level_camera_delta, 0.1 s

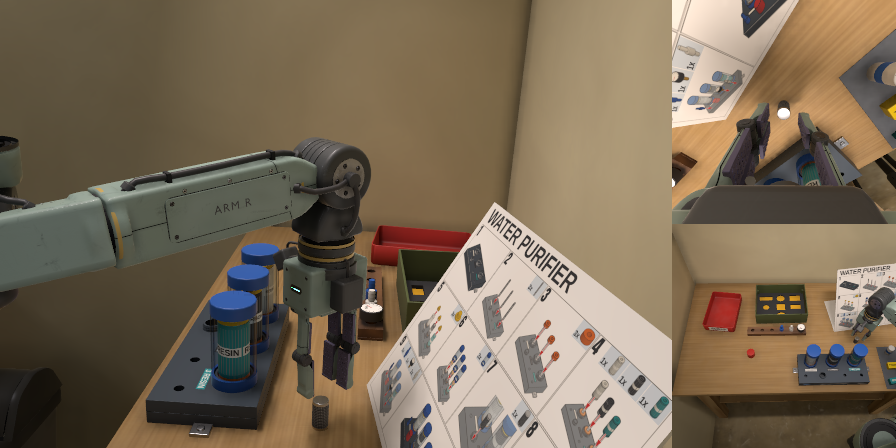R -2 386 657, 0 100 0, -75 0 -67, 37. Base. Camera 459, 1 29 96, 100 -4 0

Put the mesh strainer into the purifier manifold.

R499521501 B500500500
